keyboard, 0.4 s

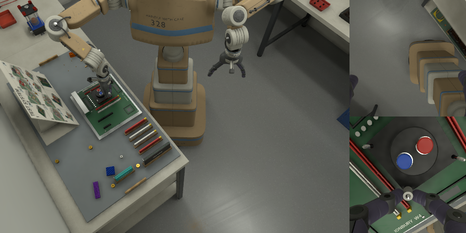R -358 1317 841, 0 100 0, 5 0 100, 7, tips 0 -12 146, 0 12 146. L 224 1028 752, 0 100 0, -100 0 4, 126, tips 0 75 146, 0 -74 147. Base. Camera 1388, 0 88 47, 100 0 0

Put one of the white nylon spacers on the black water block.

R> f6 w1 x7
